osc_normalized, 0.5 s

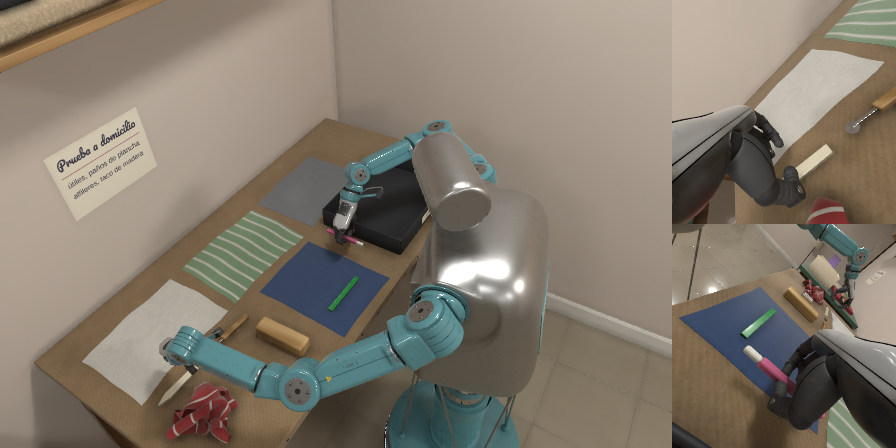R 455 -208 868, 0 0 -100, 20 98 0, 2, tips 18 34 106, 19 57 108, 6 44 65. L 690 366 868, 0 0 -100, -98 21 0, 19, tips 17 -23 107, 17 -70 108, 6 -44 74. Base. Camera -10 852 2006, 31 -67 -68, -92 -38 -6

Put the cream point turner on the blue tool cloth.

[0.000, 0.000, 0.000, 0.000, 0.000, 0.000, 1.00, 0.000, 0.000, 0.000, 0.000, 0.000, 0.000, 0.000, 0.000, 0.000, 0.045, 0.094, -0.214, 0.000, 0.000, 0.000, 0.59, 0.000, 0.000, 0.000, 0.000, 0.000, 0.000, 0.000, 0.000, 0.000, 0.000, 0.000, 0.000]
